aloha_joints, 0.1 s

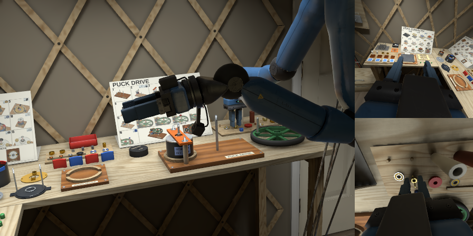R joints 44 28 57 0 -86 6, 455 -573 33, 0 0 -100, -76 -65 0, 23. L joints 25 -17 137 0 -42 0, 482 402 344, 89 41 -20, 42 -91 0, 56. Torso joints 796. Base. Camera 118 1093 531, 34 -91 -26, -94 -33 -7
[0.436, -0.292, 2.389, 0.001, -0.727, -0.004, 0.60, 0.762, 0.494, 1.001, 0.001, -1.496, 0.098, 0.24, 0.796, 0.000, 0.000, 0.000]

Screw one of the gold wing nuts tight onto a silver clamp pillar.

[0.436, -0.292, 2.389, 0.001, -0.727, -0.004, 0.60, 0.763, 0.495, 0.982, 0.001, -1.479, 0.098, 0.24, 0.796, 0.000, 0.000, 0.000]
